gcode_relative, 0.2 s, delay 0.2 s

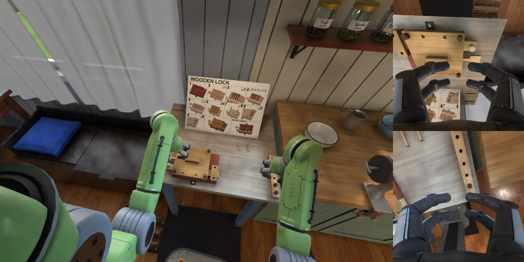R 495 -215 955, 16 -1 -99, -19 -98 -3, 24, tips 18 -20 131, 18 20 130, -18 19 131, -18 -19 130. L 497 213 959, 17 1 -99, -8 100 -1, 30, tips 18 23 130, 18 -23 130, -18 -23 131, -18 23 131. Base. Camera 109 19 1648, 61 15 -78, 24 -97 0

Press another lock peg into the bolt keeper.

T1 G91 G1 X-17.1 Y-15.8 Z-30.8 A0.0 B4.2 C2.1 S23.7
T2 G91 G1 X-0.3 Y-0.1 Z0.2 A0.0 B0.0 C0.0 S30.5
